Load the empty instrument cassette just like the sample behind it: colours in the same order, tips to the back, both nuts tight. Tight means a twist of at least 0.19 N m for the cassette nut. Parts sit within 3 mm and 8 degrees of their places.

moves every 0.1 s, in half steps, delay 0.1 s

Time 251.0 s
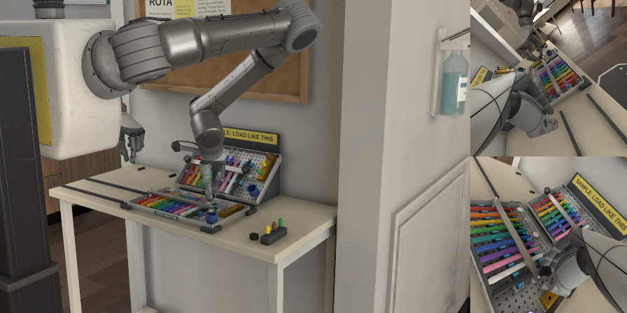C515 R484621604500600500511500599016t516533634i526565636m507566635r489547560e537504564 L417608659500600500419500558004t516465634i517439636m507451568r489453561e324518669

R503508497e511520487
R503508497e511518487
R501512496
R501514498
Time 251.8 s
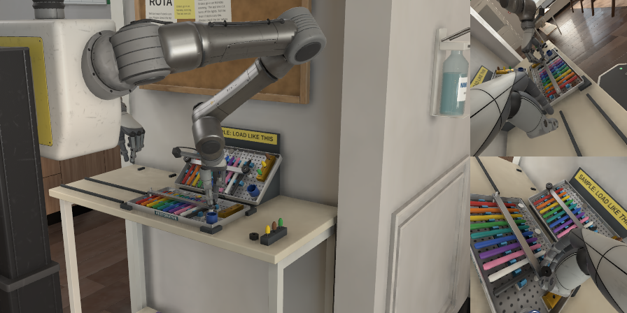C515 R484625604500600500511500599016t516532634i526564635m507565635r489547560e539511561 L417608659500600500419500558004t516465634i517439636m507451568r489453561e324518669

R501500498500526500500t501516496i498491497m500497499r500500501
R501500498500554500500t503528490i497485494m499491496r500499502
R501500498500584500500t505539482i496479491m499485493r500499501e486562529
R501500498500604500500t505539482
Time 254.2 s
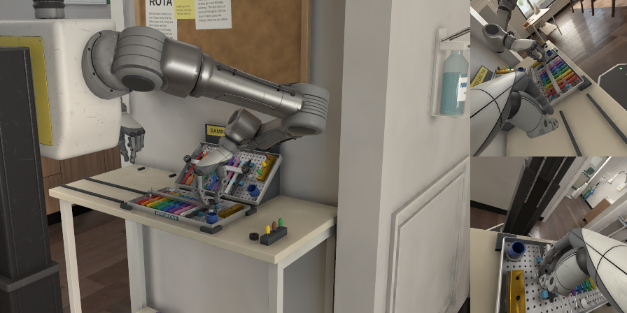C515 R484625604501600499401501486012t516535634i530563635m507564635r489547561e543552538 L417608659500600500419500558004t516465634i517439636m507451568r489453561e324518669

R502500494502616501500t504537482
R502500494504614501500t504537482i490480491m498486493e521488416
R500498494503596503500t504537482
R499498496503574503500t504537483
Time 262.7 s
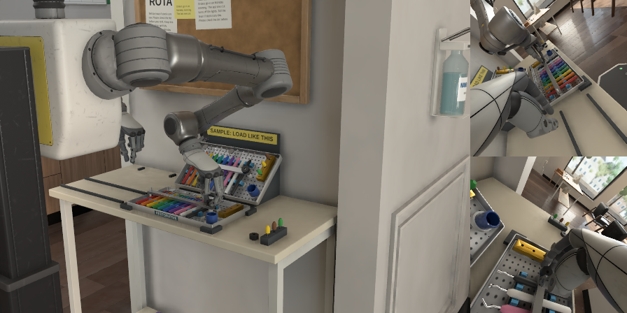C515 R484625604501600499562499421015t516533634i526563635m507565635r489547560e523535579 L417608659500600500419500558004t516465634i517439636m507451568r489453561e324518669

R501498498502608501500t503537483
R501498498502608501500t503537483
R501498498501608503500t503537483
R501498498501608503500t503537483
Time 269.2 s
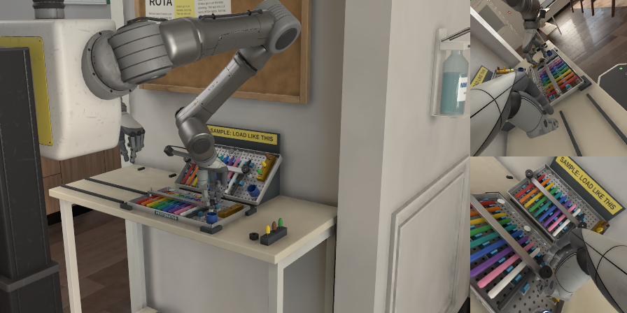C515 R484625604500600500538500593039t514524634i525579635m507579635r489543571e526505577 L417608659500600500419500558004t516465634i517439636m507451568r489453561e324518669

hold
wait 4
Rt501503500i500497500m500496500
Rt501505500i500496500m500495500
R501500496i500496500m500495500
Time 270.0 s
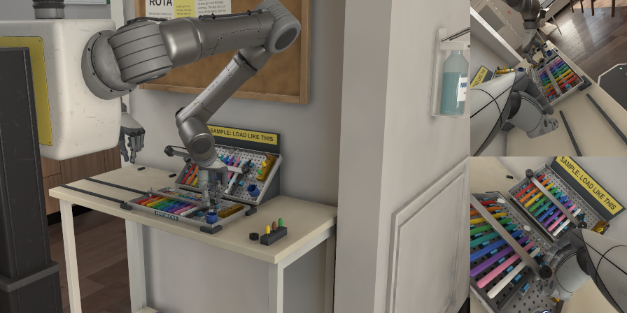C515 R484625604500600500537500593035t514525634i525577635m507576635r489543571e526505577 L417608659500600500419500558004t516465634i517439636m507451568r489453561e324518669

Rt501504500i500496500m500495500
Rt501504500i500496500m500495500
Ri500496500m500495500
Rt501504500i500496500m500495500
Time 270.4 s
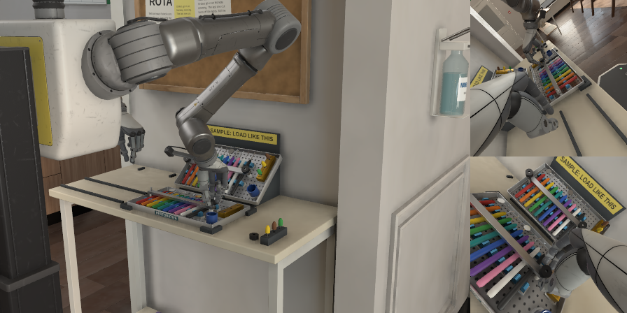C515 R485625604500600500537500593024t515530634i525572635m507570636r489543571e526505577 L417608659500600500419500558004t516465634i517439636m507451568r489453561e324518669

Rt501504500i500496500m500495500
Rt500499500i500496500m500494500
Ri500495500m500494500
Rt501509498i500497499m500496498
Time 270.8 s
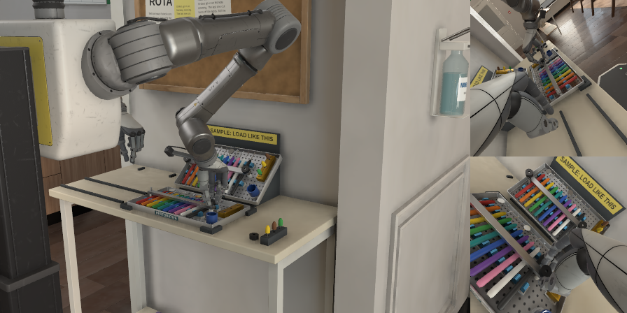C515 R485625604500600500537500593019t515531634i526567636m507564636r489543571e526505577 L417608659500600500419500558004t516465634i517439636m507451568r489453561e324518669

Rt503526492i499491497m499491495r500500497
Rt505538484i497484493m499484490
Rt505539482i497481492m499482490r500500497
R500498500502514501500t504538482i497480492m499481490r500500497
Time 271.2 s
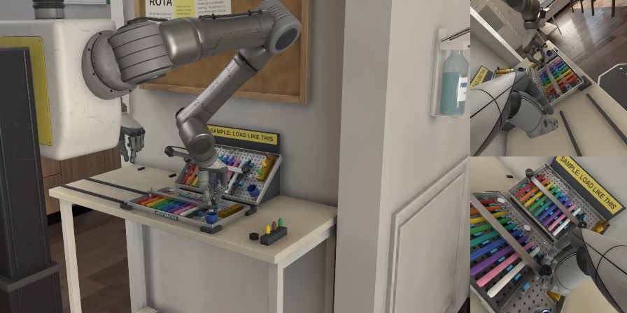C515 R485626603500600500537500593014t516535634i526567635m507563635r489543569e526506577 L417608659500600500419500558004t516465634i517439636m507451568r489453561e324518669

R498498499502536501500t504538482r500500497
R498498499500564500500t505539482r500500497
R498498499500588500500t505539482r500501497
R498498499500604500500t505539481i495482493r500501497e481558523
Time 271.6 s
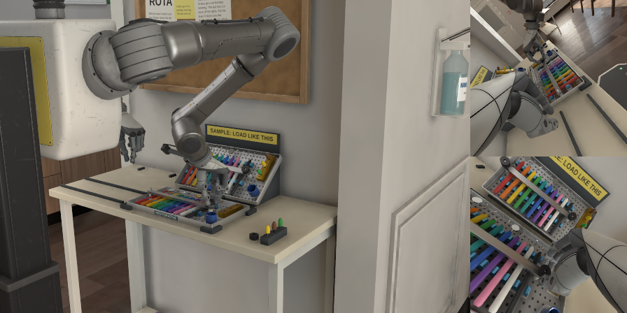C515 R485625603500600500565500576014t516534634i528565635m511563635r489543565e526510578 L417608659500600500419500558004t516465634i517439636m507451568r489453561e324518669

R498498499500610500500t505540481i495483493r500501497
R500498500500612500500t505540481
R502498501500610500500t506540481r500501498
R502498501501610498500t506540481m495481490
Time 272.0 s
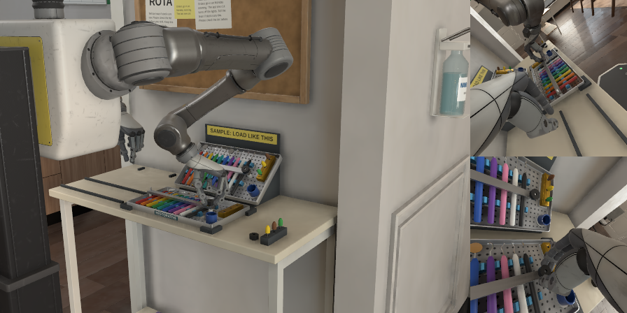C515 R484625603499600500600501509014t516534634i526565635m511563635r489545562e523522581 L417608659500600500419500558004t516465634i517439636m507451568r489453561e324518669

R503498503501612498500t506540481r500501499
R504498501500612500500t506540481r500501499
R506498502500610500500t506540481e507528487
R506498500500610500500t506540481
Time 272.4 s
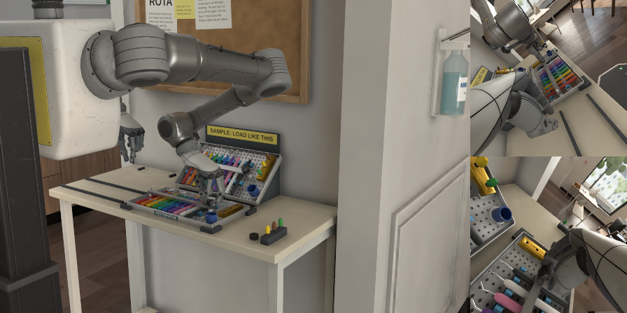C515 R484625603499600500570500429014t516534634i526565635m510563635r489546560e523535579 L417608659500600500419500558004t516465634i517439636m507451568r489453561e324518669

R506498500501612498500t506540481
R508498501500612500500t506540481e530534457
R509498499500610500500t507540481
R509498499500612500500t507540481
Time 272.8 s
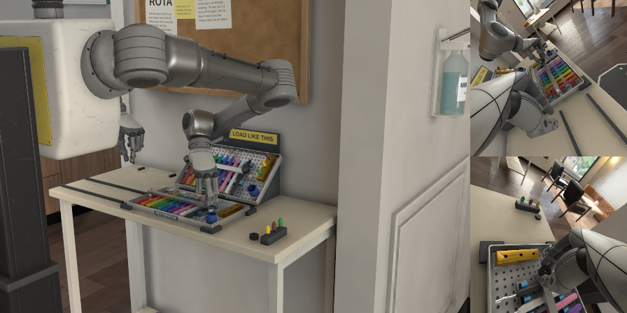C515 R483626604500600500500500400014t516534634i526566635m510564635r489546560e529542571 L417608659500600500419500558004t516465634i517439636m507451568r489453561e324518669

R509498499500612500500t507540481
R508498496502610501500t507539481m495480489e544538416
R508498496502610501500t507539481
R508498494500612500500t507539481
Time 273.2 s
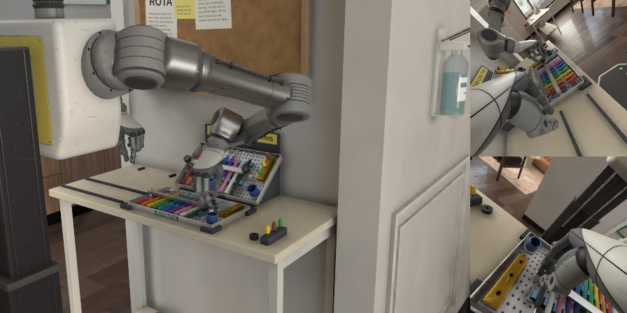C515 R484626604500600500437500423014t516534634i526566635m512564635r489546560e535547560 L417608659500600500419500558004t516465634i517439636m507451568r489453561e324518669

R508498494500612500500
R506498494500610500500
R505498493502612501500t507539481m493475487
R504498495502614501500i497483493m492472484
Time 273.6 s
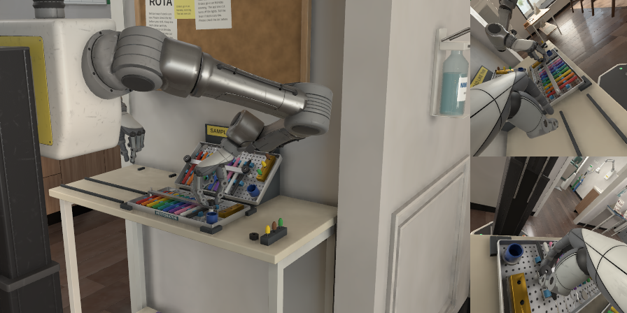C515 R484625603501600499401500490016t516534634i526564634m513569637r489546560e543551540 L417608659500600500419500558004t516465634i517439636m507451568r489453561e324518669

R504498501503614499500i498487495m492469483
R504498512504602499500t505537482i498489496m494472487
R506498519504584499500t504532484
R515496524505558498500t503527486i498490496
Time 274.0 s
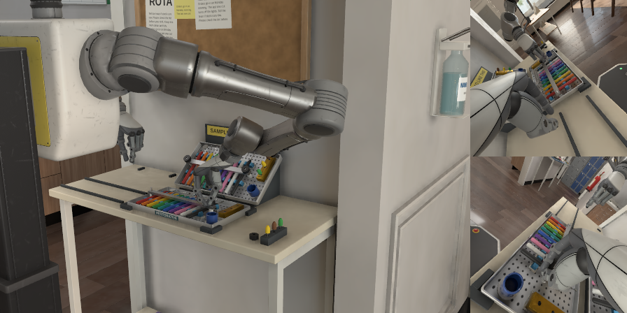C515 R482626600499600498419500558000t519549630i525557632m510566637r489546560e548547524 L417608658500600500419500558004t516465634i517439636m507451568r489453561e324518669

R526496524505530498500t502525486i497486494m496476487
Rt502525486i497484494
R506502500500500500500t502525486i496484494m496479489
Rt502525486i496483493m496478488
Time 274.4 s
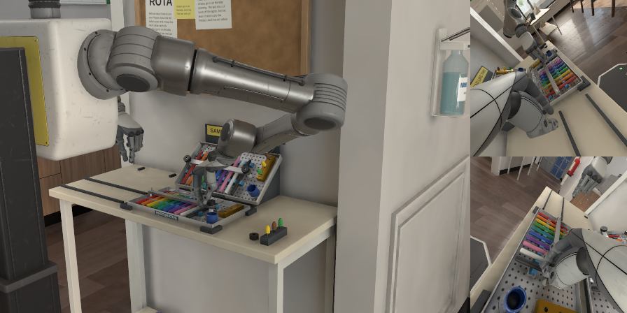C515 R481626601498600497429500571000t519554629i527560634m510561636r489546560e549545523 L416608659500600500419500558004t516465634i517439636m507451568r489453561e324519669

Rt502523486i495482492m496479488
Rt502523486i495481492
Rt502522487
Rt505521487i494483493m498482490
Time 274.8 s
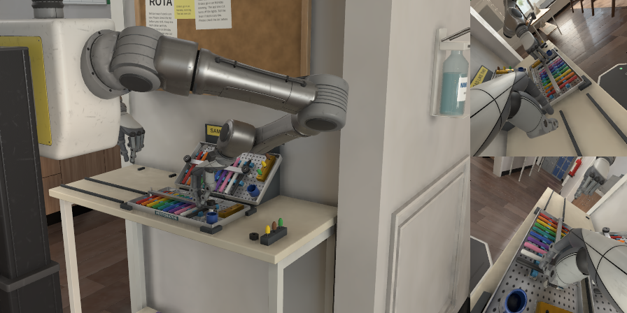C515 R480626601498600497429501570000t520556629i527561635m507556635r489546560e549545523 L417608659500600500419500558004t516465634i517439636m507451568r489453561e324518669

R511500500t505520486
R509500499m498481489
R506500500
R507500498t504518487i494484493
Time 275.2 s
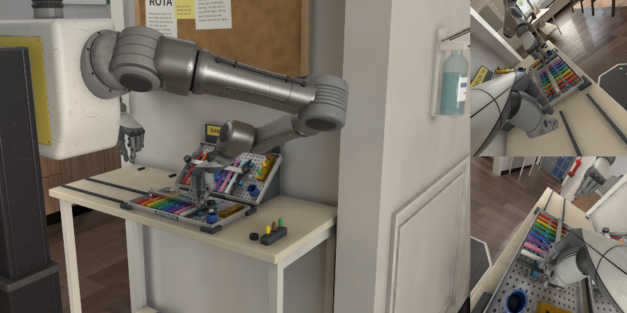C515 R479626601498600497429500570000t520558627i529559635m506554634r489546560e549545524 L417608659500600500419500558004t516465634i517439636m507451568r489453561e324518669

R505500498t504517488i494485494
Rt504516488
R505498498t503512490i493489495
R505498498i493488495m499486491
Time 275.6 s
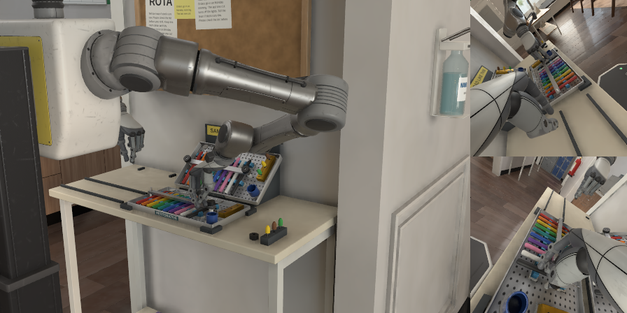C515 R479626601498600497429501570000t521561625i531557634m506551633r489546560e549545524 L417608659500600500419500558004t516465634i517439636m507451568r489453561e324518669

R503498499
Rt502506494i495491497m499490494r499501498
Rt500499499i496495500m500495497
Rt499496500i497497501m500498499
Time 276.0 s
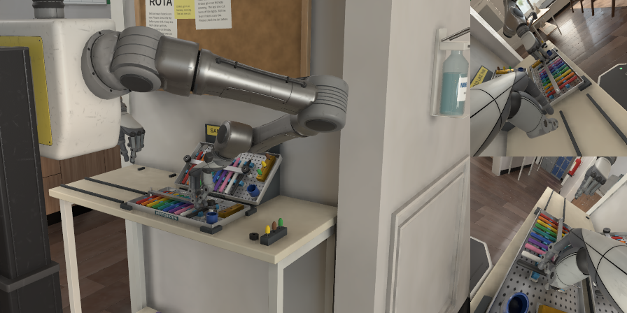C515 R478627601498600497429501571000t521559624i530557635m506549632r489547559e549545524 L417608659500600500419500558004t516465634i517439636m507451568r489453561e324518669

R505490498t498488503i499502502m500505501r500499502
R503482497t496475504i501514503m500519502r500499506
R501472498t494468504i501522503m501522502r501498508
R499466497500494500500t495473504i501520502m501523501r501496508
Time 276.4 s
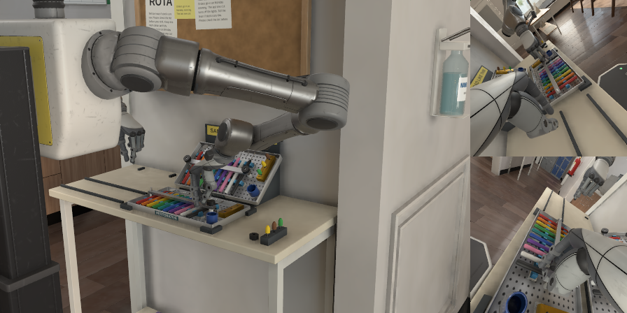C515 R479624601498600497429501571016t517535628i530571639m507565634r489546564e549543524 L417608659500600500419500558004t516465634i517439636m507451568r489453561e324518669

R499474497500472500500t497484503i499513500m500514501r501498508
R501488498500446500500t499494503i498506499m499507501r500499505
R503498499500420500500t500499502i497503499
R504500501500402500500t500501501i498501499
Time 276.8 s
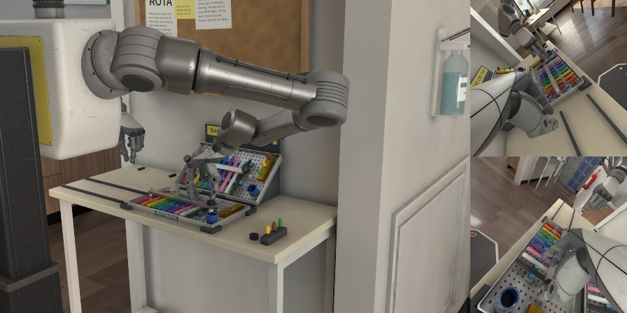C515 R479620601499600497413501550045t514520632i529583639m507579635r489543571e549543525 L417608659500600500419500558004t516465634i517439636m507451568r489453561e324518669

R503500503500392500500t500502501i498497498m500499500
R501498503500392500500i499496498
R502498501500392500500i499496498
R503498499500392500500t500501501 L499498497
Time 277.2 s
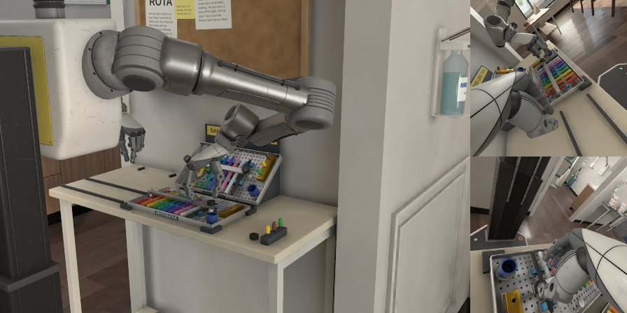C515 R480620601501600498403500477041t514522633i526580637m507578636r489543571e545547539 L417608659500600500419500558004t516465634i517439636m507451568r489453561e324518669

R503498499499390497500
R504498499499390497500t500501501
R504498499499392497500
R504500499501392498500
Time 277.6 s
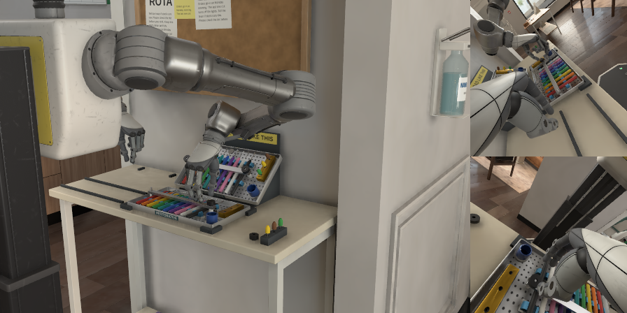C515 R480620602500600499447500415039t514523634i526578636m507578636r489543571e537545558 L417608659500600500419500558004t516465634i517439636m507451568r489453561e324518669

R504500499501390496500
R506498500501392496500
R506498500501392498500
R506498500501392498500
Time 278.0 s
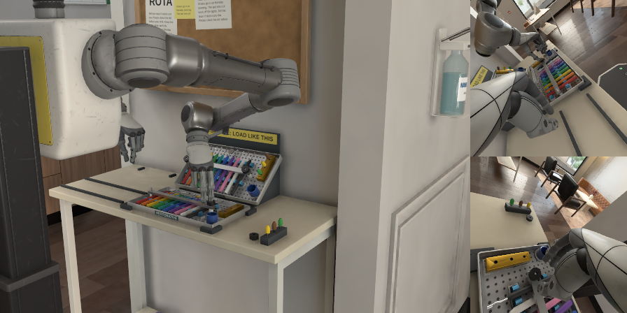C515 R481620602500600501521501402039t514523634i526578636m507578636r489543571e529539572 L417608659500600500419500558004t516465634i517439636m507451568r489453561e324518669

R506498500501392496500
R506498500501392496500
R504498499501392498500
R504498501501390498500
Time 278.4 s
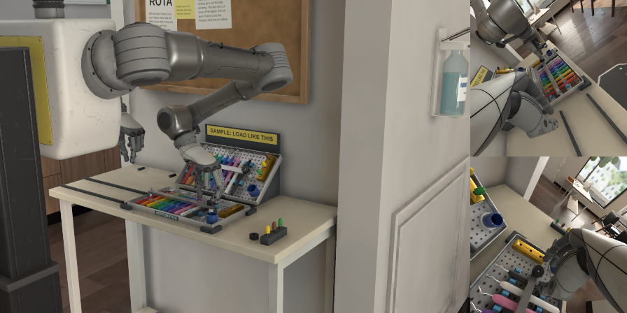C515 R482620602500600501583501445039t514523634i526578636m507578636r489543571e524531580 L417608659500600500419500558004t516465634i517439636m507451568r489453561e324518669

R506498502501390498500
R506498500501392498500
R506498500500394500500e500436500
R504498499500392500500
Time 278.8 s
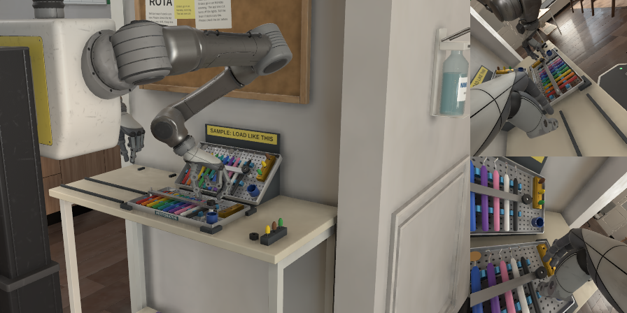C515 R483621603500600500598500520039t514523634i526578636m507578636r489543571e522520582 L417608659500600500419500558004t516465634i517439636m507451568r489453561e324518669

R504496499500392500500
R504496499500394500500
R504496499500396500500
R503498497502402501500e552464436
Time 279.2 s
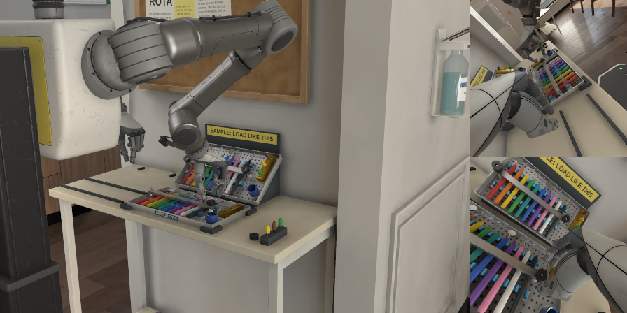C515 R484620604501600499548501588039t514523634i526578636m507578636r489543571e526503577 L417608659500600500419500558004t516465634i517439636m507451568r489453561e324518669

R503498497502426501500e562490426
R505498498501454503500e549502439
R503498497501478503500
R501498498
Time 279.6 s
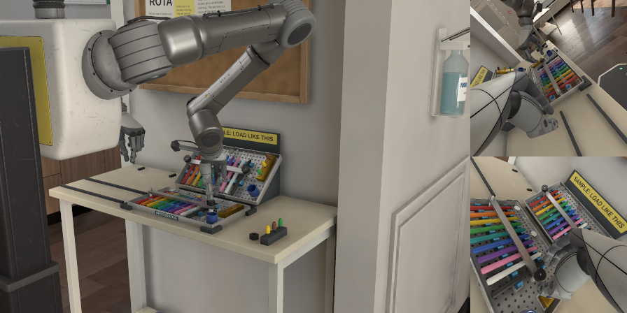C515 R485620604501600499512501599039t514523634i526578636m507578636r489543571e534502567 L417608659500600500419500558004t516465634i517439636m507451568r489453561e324518669

hold
hold
hold
hold
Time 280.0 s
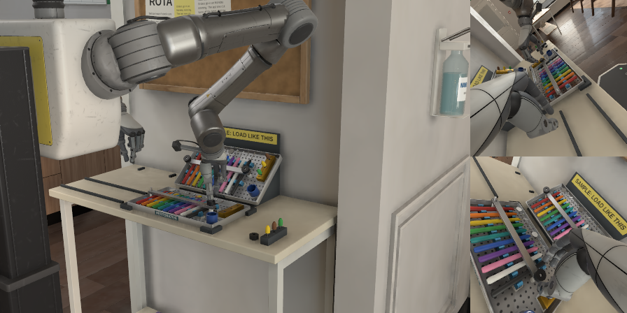C515 R485620604501600500511500599039t514523634i526578636m507578636r489543571e535502566 L417608659500600500419500558004t516465634i517439636m507451568r489453561e324518669

R499502497e506510494
R499508497e510520491
R499516497e512530489
R499522497e512536489
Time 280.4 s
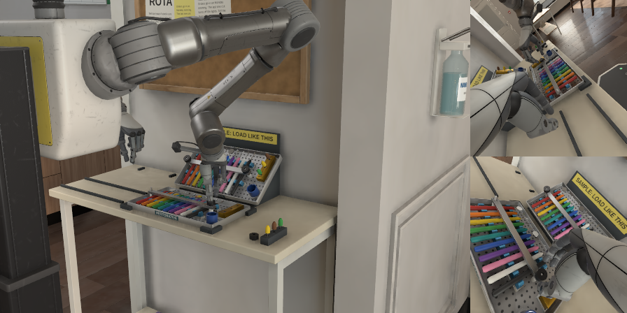C515 R485622604500600500511500599039t514523634i526578636m507578636r489543571e536504565 L417608659500600500419500558004t516465634i517439636m507451568r489453561e324518669

R499520496e513532488
R501512496e512528485
Re508512490
hold
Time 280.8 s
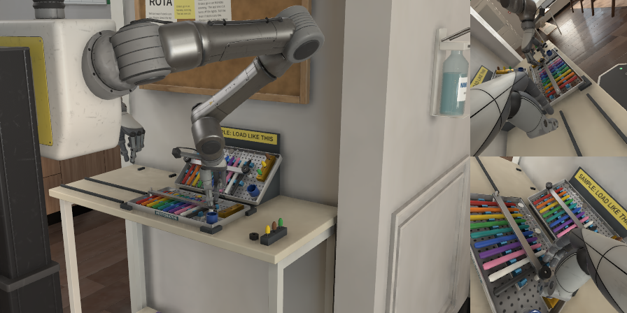C515 R485625604500600500511500599039t514523634i526578636m507578636r489543571e539511562 L417608659500600500419500558004t516465634i517439636m507451568r489453561e324518669

R499500497
hold
hold
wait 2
R499498497
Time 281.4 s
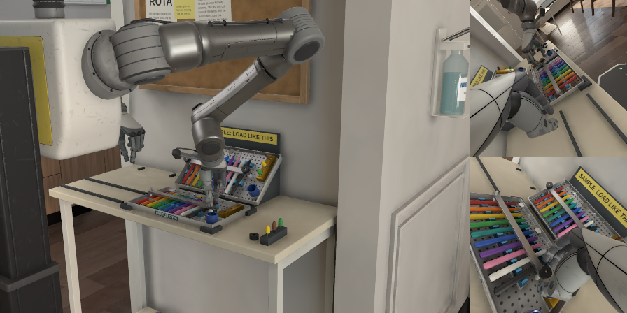C515 R484625604500600500511500599039t514523634i526578636m507578636r489543571e539511562 L417608659500600500419500558004t516465634i517439636m507451568r489453561e324518669

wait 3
Rt501504500i500494500m500496500
Rt501505500i500493500m500494500
Rt501505500i500493500
Rt501504500i499493500m500494500
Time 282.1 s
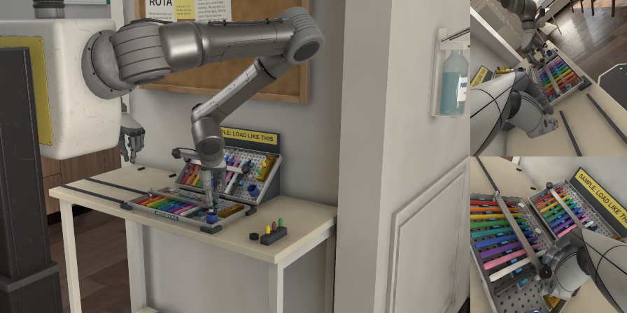C515 R484625604500600500511500599030t515527634i526573636m507573636r489543571e539511562 L417608659500600500419500558004t516465634i517439636m507451568r489453561e324518669

Rt501504500i500493500m500494500
Rt501504500i500493500m500494500
Rt501504500i500493499m500494499
Rt500499500i500498499m500494500
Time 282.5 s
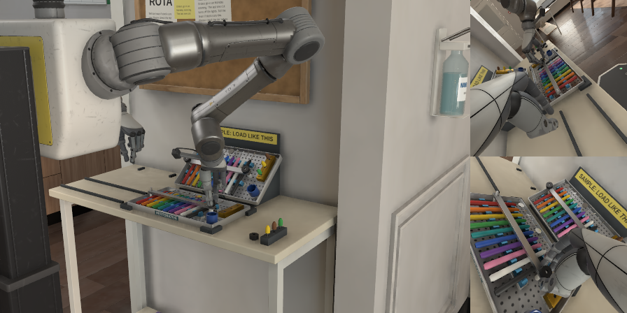C515 R484625604500600500511500599019t515531634i526566636m507567636r489543571e539511562 L417608659500600500419500558004t516465634i517439636m507451568r489453561e324518669

Rt501514496i498491497m500493497r500500499
Rt503529489i497485494m499487493r500500497
Rt505541481i496479491m499482489
Rt504534486i497482493m499485492r500500497
R499498496500506500500t503533486i496482493m499484492r500500497
